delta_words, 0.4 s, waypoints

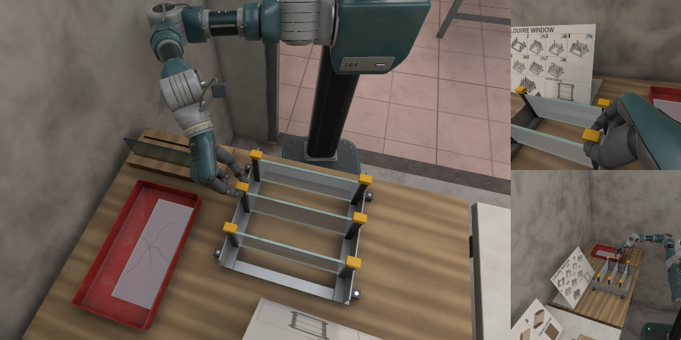R -65 568 281, 62 75 -20, -29 -1 -96, 5, tips 16 33 124, 16 61 125, 6 45 63, -10 42 56, -22 41 51. Camera 731, -5 87 49, 100 6 0

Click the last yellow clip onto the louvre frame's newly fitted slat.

R right 5 down 6 away 1 ccw 1 close 5t501514496i502487496m500500500r499500500l501499500
